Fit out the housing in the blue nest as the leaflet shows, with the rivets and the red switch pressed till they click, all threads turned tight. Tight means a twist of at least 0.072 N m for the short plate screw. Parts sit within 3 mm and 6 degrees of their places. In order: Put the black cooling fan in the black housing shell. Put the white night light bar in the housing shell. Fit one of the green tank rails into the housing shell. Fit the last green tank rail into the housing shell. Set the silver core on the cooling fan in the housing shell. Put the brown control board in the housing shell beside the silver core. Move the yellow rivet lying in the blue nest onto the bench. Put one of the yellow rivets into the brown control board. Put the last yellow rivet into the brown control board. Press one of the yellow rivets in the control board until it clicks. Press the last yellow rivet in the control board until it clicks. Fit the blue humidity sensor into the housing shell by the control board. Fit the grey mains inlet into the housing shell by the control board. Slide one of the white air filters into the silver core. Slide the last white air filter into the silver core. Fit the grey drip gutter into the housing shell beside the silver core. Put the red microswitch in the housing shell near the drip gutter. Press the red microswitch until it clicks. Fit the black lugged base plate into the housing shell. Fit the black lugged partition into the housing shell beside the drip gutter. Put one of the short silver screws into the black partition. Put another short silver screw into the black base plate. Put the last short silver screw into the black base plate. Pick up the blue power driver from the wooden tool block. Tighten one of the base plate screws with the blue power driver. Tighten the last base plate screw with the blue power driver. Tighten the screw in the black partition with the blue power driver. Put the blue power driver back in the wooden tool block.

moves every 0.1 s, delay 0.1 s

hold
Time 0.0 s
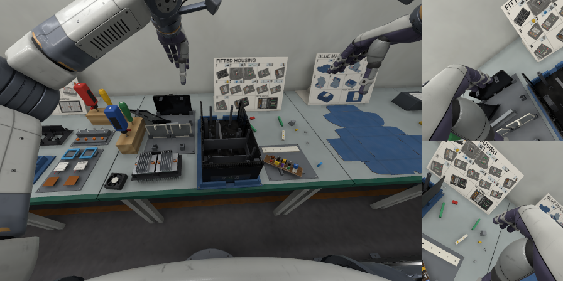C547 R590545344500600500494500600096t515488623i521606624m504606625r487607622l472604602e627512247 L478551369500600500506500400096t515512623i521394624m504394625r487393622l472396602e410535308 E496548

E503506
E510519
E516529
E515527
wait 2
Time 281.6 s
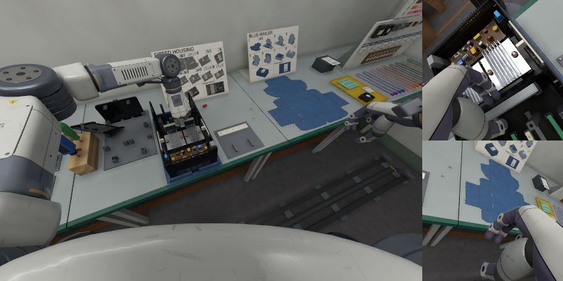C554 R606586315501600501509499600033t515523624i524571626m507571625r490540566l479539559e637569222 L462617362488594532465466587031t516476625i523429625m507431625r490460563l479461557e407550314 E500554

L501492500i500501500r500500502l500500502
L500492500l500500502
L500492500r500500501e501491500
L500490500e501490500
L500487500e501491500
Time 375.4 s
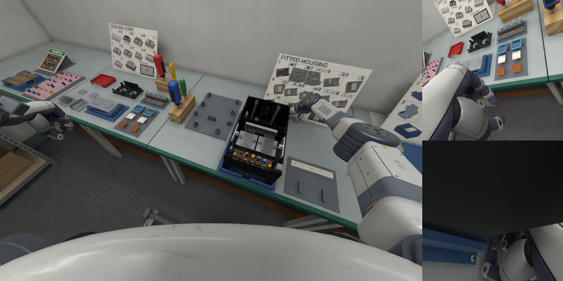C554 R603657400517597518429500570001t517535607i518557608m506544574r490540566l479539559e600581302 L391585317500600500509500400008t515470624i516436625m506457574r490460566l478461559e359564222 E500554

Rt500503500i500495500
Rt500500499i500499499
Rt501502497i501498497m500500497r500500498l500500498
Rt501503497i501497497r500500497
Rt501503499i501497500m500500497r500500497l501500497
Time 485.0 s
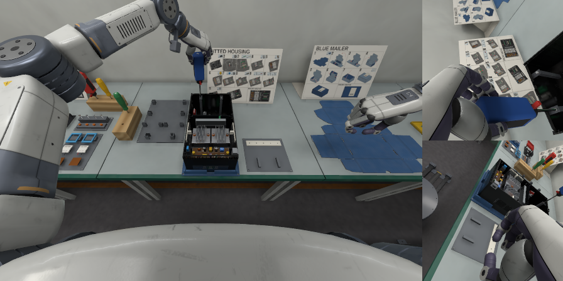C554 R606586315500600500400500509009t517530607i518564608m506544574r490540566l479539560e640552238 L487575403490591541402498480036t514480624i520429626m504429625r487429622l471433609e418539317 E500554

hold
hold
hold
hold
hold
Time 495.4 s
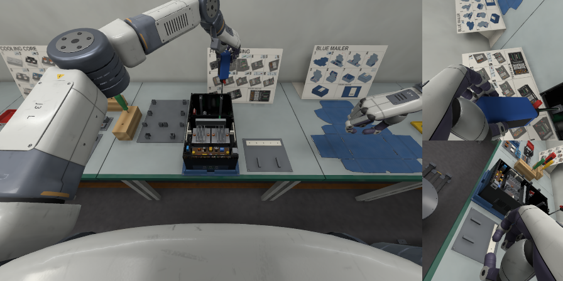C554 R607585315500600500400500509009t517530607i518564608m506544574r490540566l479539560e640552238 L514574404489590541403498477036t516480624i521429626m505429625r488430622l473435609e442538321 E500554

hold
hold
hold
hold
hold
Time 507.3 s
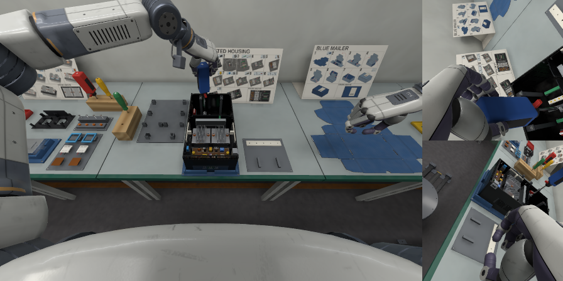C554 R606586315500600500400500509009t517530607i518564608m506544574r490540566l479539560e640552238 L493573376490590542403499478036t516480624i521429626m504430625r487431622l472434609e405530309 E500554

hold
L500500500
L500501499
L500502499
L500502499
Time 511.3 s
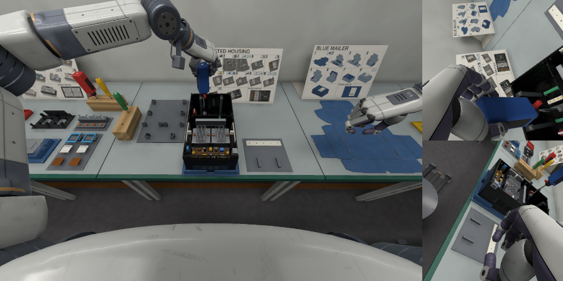C554 R607586315500600500400500509009t517530607i518564608m506544574r490540566l479539560e640552238 L492573376490590542403499478036t515480624i521429626m504430625r488430622l472434609e404530309 E500554

Lr500505499
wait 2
L500499499
hold
L500500498
hold
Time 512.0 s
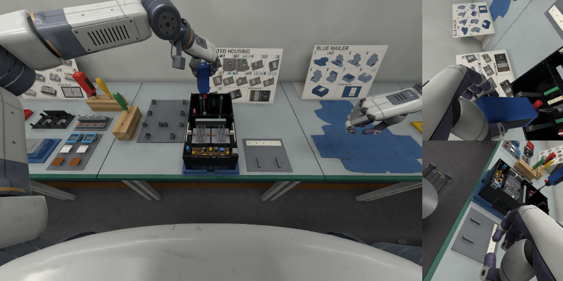C554 R607586315500600500400500509009t517530607i518564608m506544574r490540566l479539560e640552238 L493572375490590542403499478036t515480624i521429626m504430625r488430622l472434609e404530309 E500554

hold
hold
L500500499
hold
L500501500
L500501500
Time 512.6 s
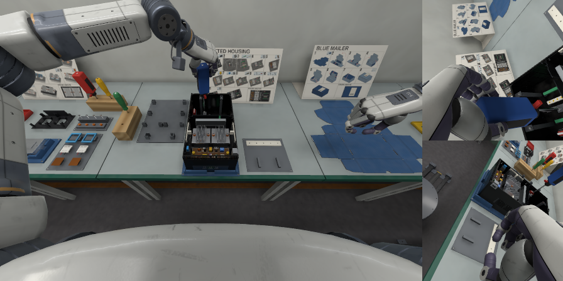C554 R606586315500600500400500509009t517530607i518564608m506544574r490540566l479539560e640552238 L493573375490590542403499478036t515480624i521429626m504430625r488430622l472434609e404530309 E500554

L500501499
L500501499
hold
hold
hold
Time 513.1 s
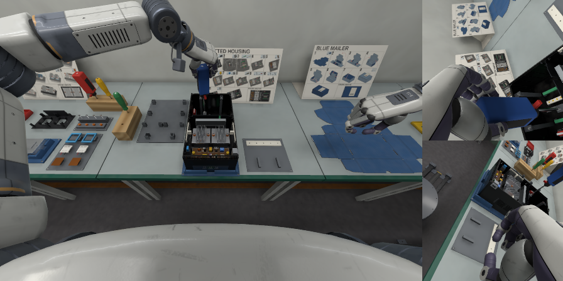C554 R606586315500600500400500509009t517530607i518564608m506544574r490540566l479539560e640552238 L492574375490590542403499478036t515480624i521429626m504430625r488430622l472434609e404531309 E500554

L500501500
L500503499
L500504499
L500506500
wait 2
Lt503464488m501511496
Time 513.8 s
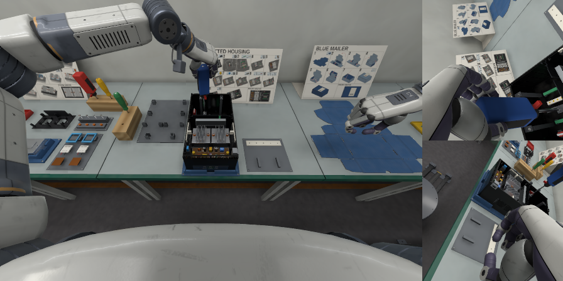C554 R606586315500600500400500509009t517530607i518564608m506544574r490540566l479539560e640552238 L493574375490590542403500478036t514480624i521429626m504430625r488430622l472434609e404531310 E500554

hold
hold
L499506500
hold
hold
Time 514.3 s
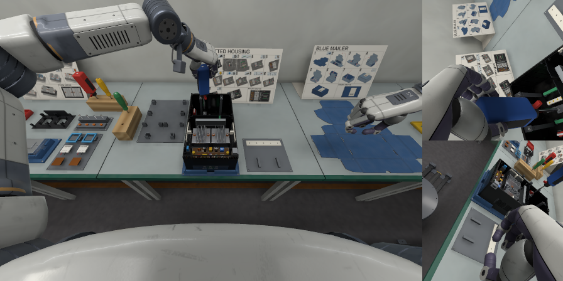C554 R606586315500600500400500509009t517530607i518564608m506544574r490540566l479539560e640552238 L493574375490590542403500478036t514480624i521429626m504430625r488430622l472434609e404531310 E500554

hold
hold
hold
hold
hold
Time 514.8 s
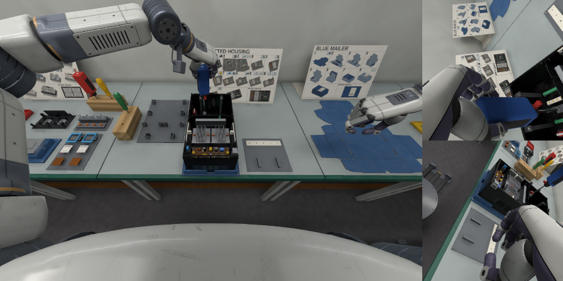C554 R607586315500600500400500509009t517530607i518564608m506544574r490540566l479539560e640552238 L493574375490590542403500478036t514480624i521429626m504430625r488430622l472434609e403531310 E500554

hold
hold
hold
hold
hold
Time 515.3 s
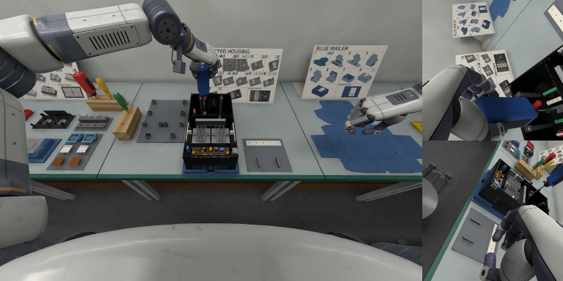C554 R606586315500600500400500509009t517530607i518564608m506544574r490540566l479539560e640552238 L493574375490590542403500478036t515480624i521429626m504430625r488430622l472434609e403531310 E500554

hold
hold
hold
Lt504464488l500501500
hold
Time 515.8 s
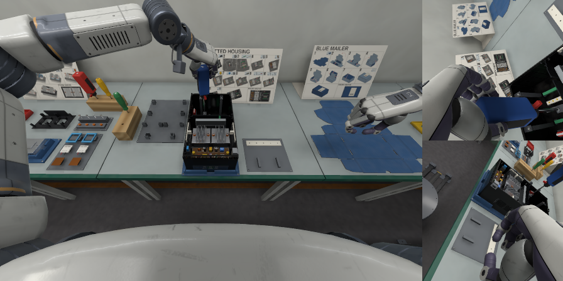C554 R606586315500600500400500509009t517530607i518564608m506544574r490540566l479539560e640552238 L493574375490590542403500477036t515480624i521429626m504430625r488430622l472434609e403531310 E500554

L500506500
hold
Ll500499500
hold
hold
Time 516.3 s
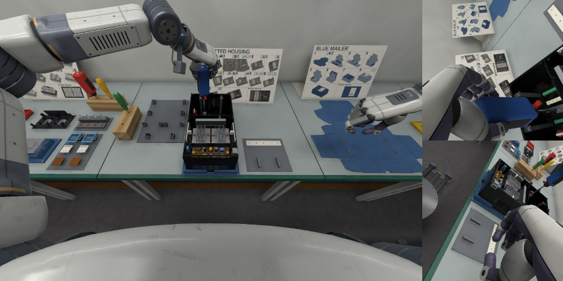C554 R606586315500600500400500509009t517530607i518564608m506544574r490540566l479539560e640552238 L493574375490590542403500477036t515480624i521429626m504430625r488430622l472434609e403531310 E500554

hold
hold
hold
hold
hold
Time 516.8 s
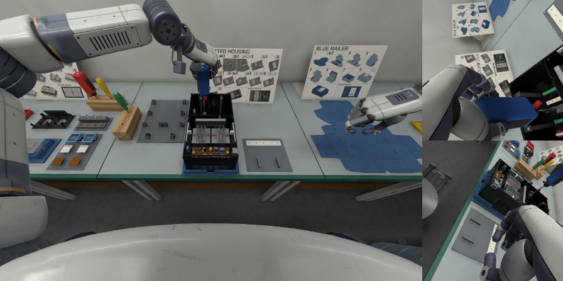C554 R606586315500600500400500509009t517530607i518564608m506544574r490540566l479539560e640552238 L493575375490590542403499477036t515480624i521429626m504430625r488430622l472434609e403531310 E500554

hold
hold
hold
hold
hold
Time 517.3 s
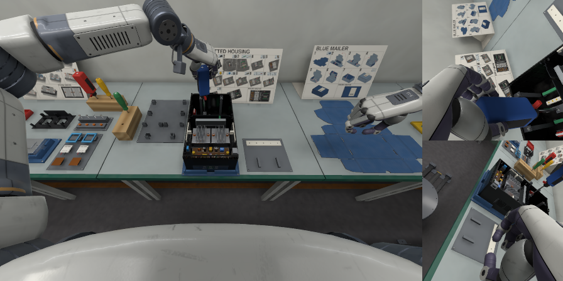C554 R607586315500600500400500509009t517530607i518564608m506544574r490540566l479539560e640552238 L493575375490590542403499477036t515480624i521429626m504430625r488430622l472434609e404531310 E500554

hold
hold
hold
hold
L499506501
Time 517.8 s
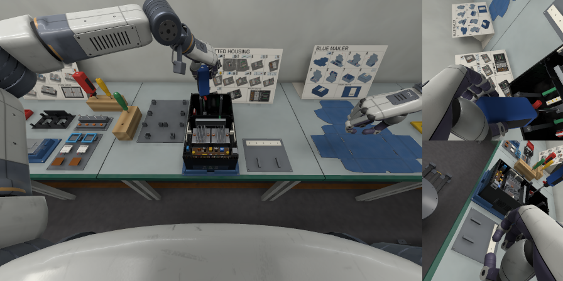C554 R607586315500600500400500509009t517530607i518564608m506544574r490540566l479539560e640552238 L493575375490590542403499477036t515480624i521429626m504430625r488430622l472434609e403531310 E500554

hold
hold
hold
hold
hold
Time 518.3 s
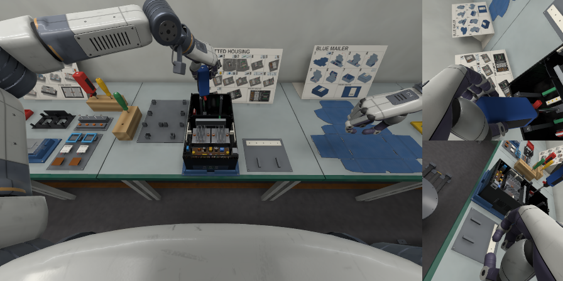C554 R606586315500600500400500509009t517530607i518564608m506544574r490540566l479539560e640552238 L493575375490590542403499478036t515480624i521429626m504430625r488431622l472434609e403532310 E500554

L500505500
hold
hold
hold
hold
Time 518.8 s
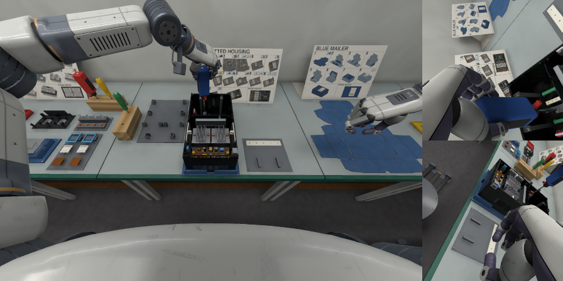C554 R606586315500600500400500509009t517530607i518564608m506544574r490540566l479539560e640552238 L493575375490590542403499477036t516480624i521429626m504430625r488431622l472434609e403532310 E500554

hold
hold
hold
hold
hold
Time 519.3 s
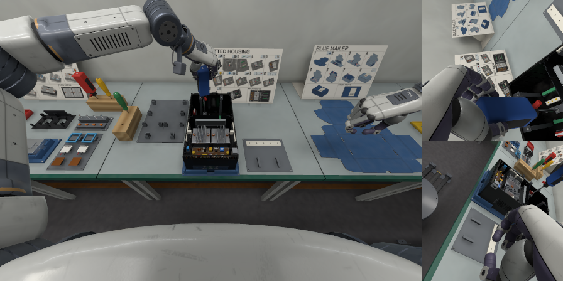C554 R607586315500600500400500509009t517530607i518564608m506544574r490540566l479539560e640552238 L493575375490590542403499477036t516480624i521429626m504430625r488431622l472434609e403532310 E500554

hold
hold
hold
hold
L500505501
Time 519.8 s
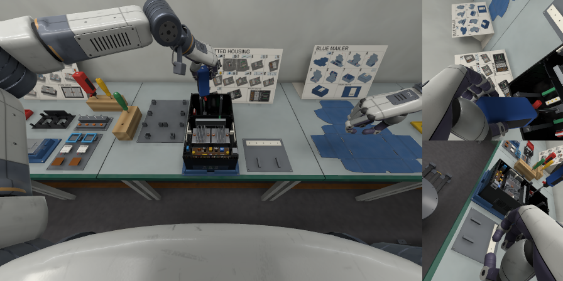C554 R606586315500600500400500509009t517530607i518564608m506544574r490540566l479539560e640552238 L493575375490590542403499477036t516480624i521429626m504430625r488431622l472434609e403532310 E500554

hold
Lt501464488m500509497l501501500
L500505500
hold
Lt496465489i501523493m501509497r500504499
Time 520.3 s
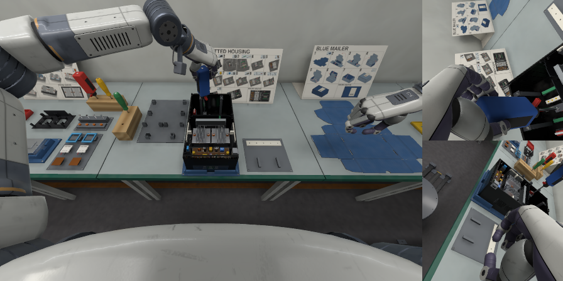C554 R607586315500600500400500509009t517530607i518564608m506544574r490540566l479539560e640552238 L492575375489590542403499476035t520479624i520427626m503430625r488433622l473435609e404531310 E500554

Lt493467489i501525492m501510497l500499500
Lt490468489i501527491
Lt489468489
hold
Lt487467489i501527492l500501500
hold
Lt486467489r501503499
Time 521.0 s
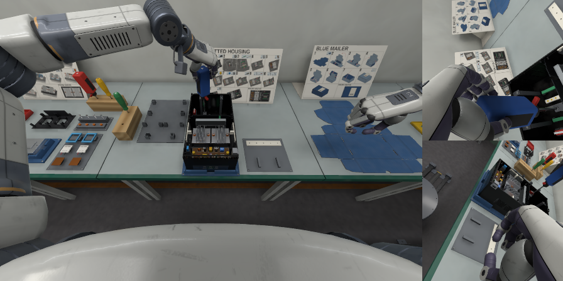C554 R607586315500600500400500509009t517530607i518564608m506544574r490540566l479539560e640552238 L492575375488590542403499475034t523478624i520426626m503430626r487434621l473434610e404531310 E500554

hold
Lt485467488m502510496l500499500
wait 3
L501505501500500500500e501498500
L501504501500496500500
L502503501500494500500
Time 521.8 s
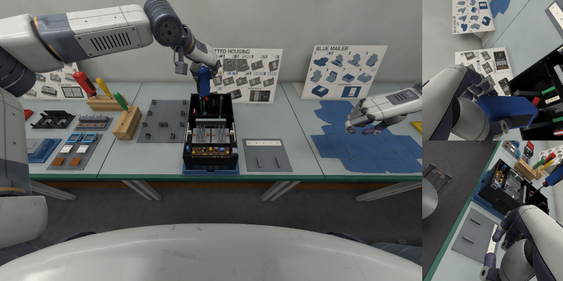C554 R607586315500600500400500509009t517530607i518564608m506544574r490540566l479539560e640552238 L492575375488590542403499475035t522478624i520426626m504430626r488434621l473434610e404530310 E500554

L502502501500494500500
L501501501501494500500t487466488i501525492r500503499l500501500
L501500501501494500500
L501500501500494500500i500523493
L501500501500494500500
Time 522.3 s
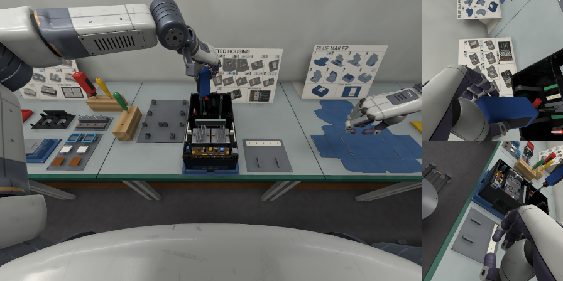C554 R606586315500600500400500509009t517530607i518564608m506544574r490540566l479539560e640552238 L493575375482590540408500460036t517480624i522428626m505430625r488432622l472435610e406527309 E500554

L500499501500495500500
L500499501500495501500i499521494m500510497l500499500
L500499501500494501500
L501498500500494501500
Le505494500
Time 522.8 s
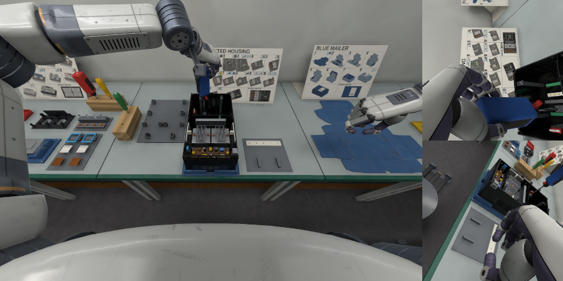C554 R606586315500600500400500509009t517530607i518564608m506544574r490540566l479539560e640552238 L493575375478590538413500451036t513481624i522430626m505430625r488431622l472434610e408526310 E500554

L500497499i499519494r501505499l499501500
L500496499
Lt496463487l501501500
hold
L500496498t497463487r500505499l501499500
Lt498463487l499500500
hold
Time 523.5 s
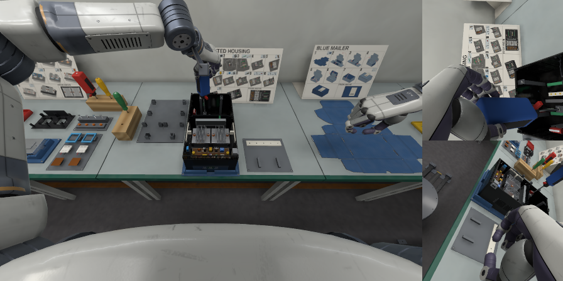C554 R606586315500600500400500509009t517530607i518564608m506544574r490540566l479539560e640552238 L493575375477590537415500447036t512481624i522430626m505430625r488430622l471434610e409524309 E500554

Ll501501499
L500496498499499501500t499463487l501499500
L500497498499496501500
L501498499500494501500l500501500
L501501499500494501500t502463488l500503499
L501501500500496501500
Lt504463488m500510496l500501500
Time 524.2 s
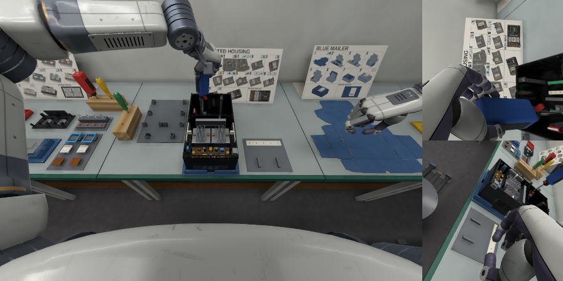C554 R607586315500600500400500509009t517530607i518564608m506544574r490540566l479539560e640552238 L493574375474590536419500442036t510481624i522431625m505430626r488429622l472434609e411523310 E500554

L500499500500499500500
L500497499
Lt505463488l500499500
hold
hold
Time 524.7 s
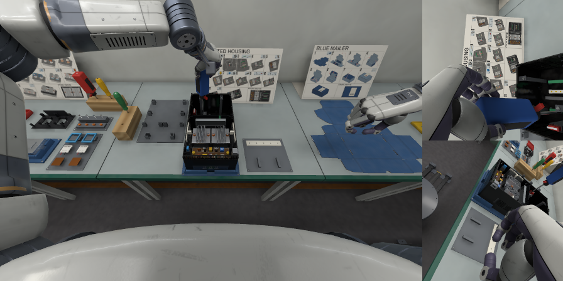C554 R607586315500600500400500509009t517530607i518564608m506544574r490540566l479539560e640552238 L493574375473590535420499440036t511481624i522431625m505430625r488429622l471435609e412523310 E500554

L500487500t505463488r499506498l501500500
L496475500500499500500
L479473499500495500500e488487489
L460482498500491500500e476491484
L446491498500487500500e468496481
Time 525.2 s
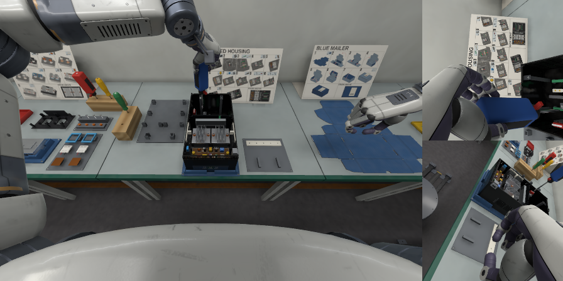C554 R606586315500600500400500509009t517530607i518564608m506544574r490540566l479539560e640552238 L492568375473590535420499439036t514481625i522430625m505430625r488430621l472434609e410520308 E500554

L441497499500486500500t505462487r500504499e466500480
L440499499500486500500e467502479
L442499499500486500500e469503479
L442499498500486501500e470504478
L442498499500486501500e472505478
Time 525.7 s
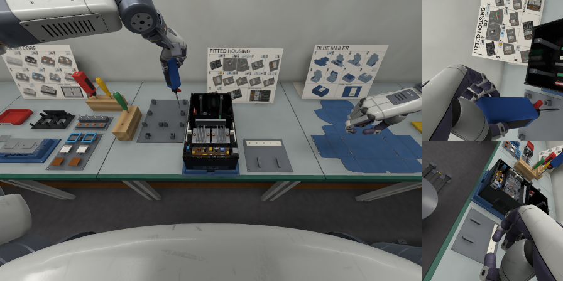C554 R607586315500600500400500509009t517530607i518564608m506544574r490540566l479539560e640552238 L462566375466590527437500422036t515481625i522430625m505430625r488430621l472434609e393520298 E500554

L441499498500486501500e474507478
L441499499500485500500e476507478
L441499499500486500500e478507478
L441499499500486500500e480507479
L441499499500486501500e482508480
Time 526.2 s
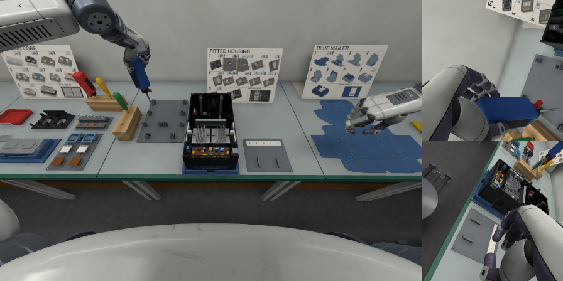C554 R607585315500600500400500509009t517530607i518564608m506544574r490540566l479539560e640552238 L433565374460590518458500409036t516481625i522430625m505430625r488430621l472434609e380524287 E500554

L441498499500486501500e484507481
L441499499500486500500
L443500499500486500500
L447511499500487500500
L453522499500489501500
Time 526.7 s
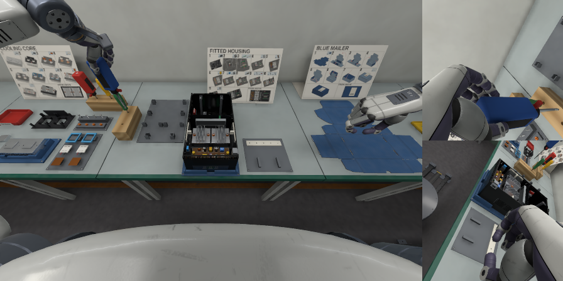C554 R607585315500600500400500509009t517530607i518564608m506544574r490540566l479539560e640552238 L403566373457590508481500402036t516481625i522430625m505430625r488430621l472434609e372528278 E500554

L470537499500493501500e492513492
L487545500500496501500e496511498
L498541500
L501530500500500500500
L501515500
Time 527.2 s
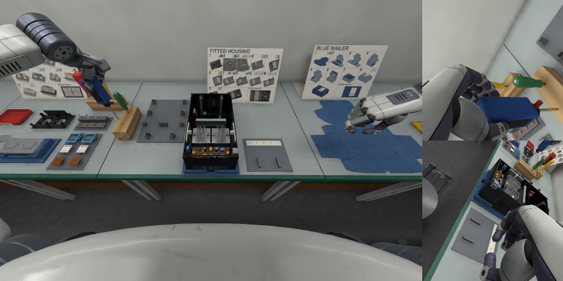C554 R607585315500600500400500509009t517530607i518564608m506544574r490540566l479539560e640552238 L389583373456590502493499400036t516481625i522430625m505430625r488431621l472434609e369535275 E500554

L501505499
hold
hold
hold
L500501502
L499504503
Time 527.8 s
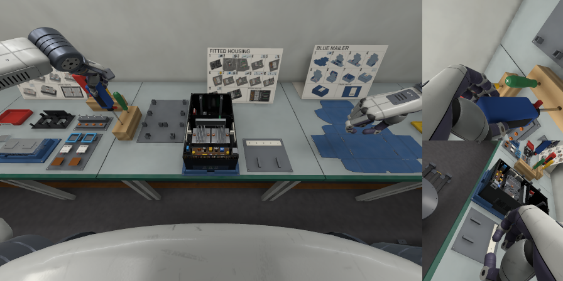C554 R607586315500600500400500509009t517530607i518564608m506544574r490540566l479539560e640552238 L389587373456590503492500400036t516481625i522430625m505430625r488431621l472434609e368536275 E500554

L499507503
L500507501
L501507500
L501507499
hold
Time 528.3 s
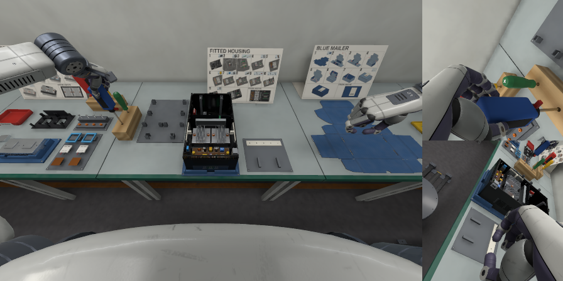C554 R607585315500600500400500509009t517530607i518564608m506544574r490540566l479539560e640552238 L389591374456590503492500400036t516481625i522430625m505430625r488431621l472434609e368537276 E500554

L500501500
hold
hold
hold
L501506499
L501514499t504463487i498521493m499509497r501504499
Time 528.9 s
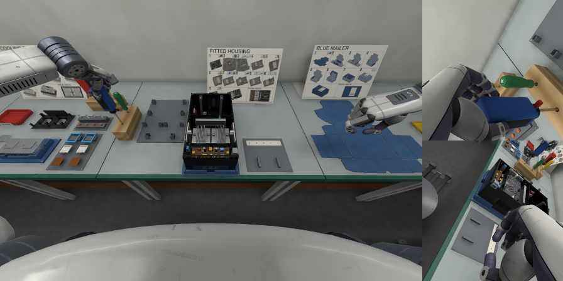C554 R607585315500600500400500509009t517530607i518564608m506544574r490540566l479539560e640552238 L389592374456590503492500400036t516481625i522430625m505430625r488431621l472434609e368538276 E500554

L501519499500500501500
L501519500
L502519500
L502518500e501503503
L501513499e501501502
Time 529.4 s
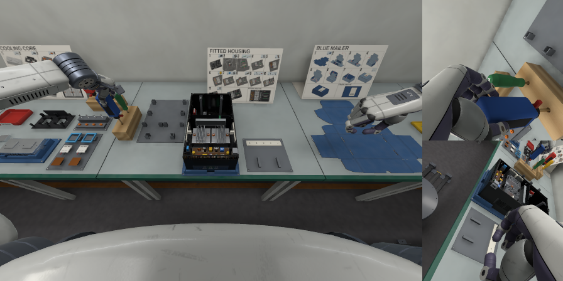C554 R607585315500600500400500509009t517530607i518564608m506544574r490540566l479539560e640552238 L389601374456590503492499400036t517480624i521429625m504430625r488431621l472434609e369541277 E500554

L500507500
L500504500
L501503500t502463487r500503500
hold
hold
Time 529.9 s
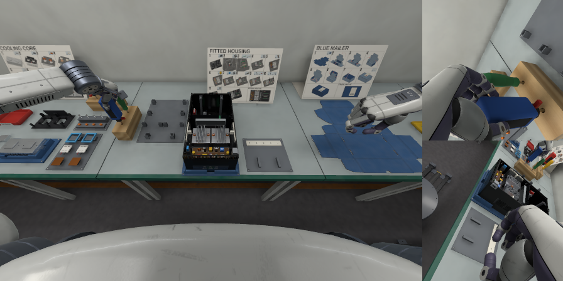C554 R607585315500600500400500509009t517530607i518564608m506544574r490540566l479539560e640552238 L390606374456590503492499400036t517480624i521429625m504430625r488431622l472434609e369541278 E500554

hold
L500500500t501472492i499516496m501507498
Lt500490498i500506499m500502499r500501500
Lt500501500i500499500m500499500r500499500l500499500
Lt500503500i500497500m500497500r500497500l500496500
Lt500504500i500495500m500495500r500494500l500494500
Lt499512500i500486500m500486500r500485500l499481500
Lt499510500i500490500m500489500r500488500l500483500
